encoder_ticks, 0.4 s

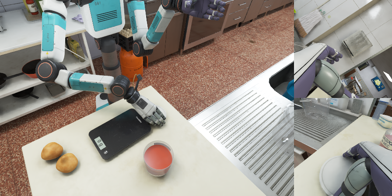R joints 37 33 -54 93 38 -44 51, 557 -36 14, -1 46 -89, 99 12 6, 93, tips 17 -16 119, 21 99 120, 4 111 121, -12 112 115, -29 98 100. L joints 28 -11 5 132 5 -61 81, 559 152 458, 75 -63 17, -64 -77 -1, 93, tips 15 10 122, 21 -103 119, 4 -105 123, -13 -106 119, -28 -102 98. Torso joints 523. Camera 960 -368 672, -56 39 -73, 57 82 0
2469,2420,1428,3106,2480,1544,2624,93,17,-16,119,21,99,120,4,111,121,-12,112,115,-29,98,100,2361,1918,2108,3554,2100,1354,2974,93,15,10,122,21,-103,119,4,-105,123,-13,-106,119,-28,-102,98,523

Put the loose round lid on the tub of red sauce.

2483,2427,1439,3140,2485,1506,2636,91,16,-12,120,21,99,121,5,103,123,-13,112,116,-29,103,97,2360,1918,2108,3555,2100,1354,2974,93,15,10,122,21,-103,119,4,-105,123,-13,-106,119,-28,-101,98,523
